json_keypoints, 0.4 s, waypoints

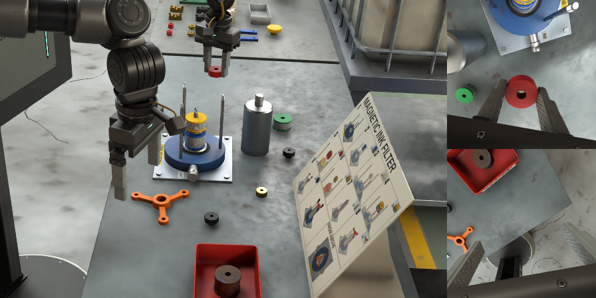R 563 -266 283, 0 0 -100, 0 -100 0, 110. L 447 373 196, 0 0 -100, -99 14 0, 41. Base. Camera 1039 -1116 947, -30 80 -53, 92 38 5
{"right": {"points": [563.4, -266.2, 403.0, 563.3, -201.2, 283.0, 563.2, -331.2, 283.0]}, "left": {"points": [446.8, 372.6, 316.1, 416.6, 377.1, 196.1, 477.2, 368.6, 196.2]}, "base": [0.0, 0.0, 0.000]}

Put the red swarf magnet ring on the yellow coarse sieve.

{"right": {"points": [563.4, -266.6, 403.0, 563.3, -201.5, 283.1, 563.3, -331.5, 283.0]}, "left": {"points": [452.8, 272.0, 380.6, 427.6, 275.7, 260.6, 478.6, 268.5, 260.7]}}
